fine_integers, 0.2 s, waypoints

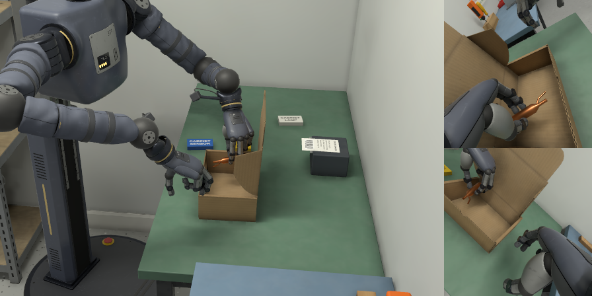R 483 -225 934, -6 9 -99, 83 56 0, 62, tips 15 8 124, 23 85 126, 6 85 125, -10 40 66, -22 39 60. L 506 30 896, 0 0 -100, -67 74 0, 13, tips 16 -31 124, 24 -58 126, 6 -58 125, -11 -43 56, -22 -41 51. Base. Camera 1040 -1336 1785, -33 80 -50, 92 39 2
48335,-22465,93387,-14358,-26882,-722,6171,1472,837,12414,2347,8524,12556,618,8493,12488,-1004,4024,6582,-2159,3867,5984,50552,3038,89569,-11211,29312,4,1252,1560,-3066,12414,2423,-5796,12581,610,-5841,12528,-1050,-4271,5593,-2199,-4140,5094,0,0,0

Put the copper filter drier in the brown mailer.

48348,-22388,93428,-14360,-26888,-722,6182,1451,863,12406,2345,8544,12556,616,8512,12491,-1010,3954,6589,-2133,3859,5984,50485,3147,85456,-11220,29309,-7,20,1801,-4788,11838,2231,-4856,12258,561,-5075,12204,-1072,-4295,5562,-2130,-4064,5157,-2,0,-1
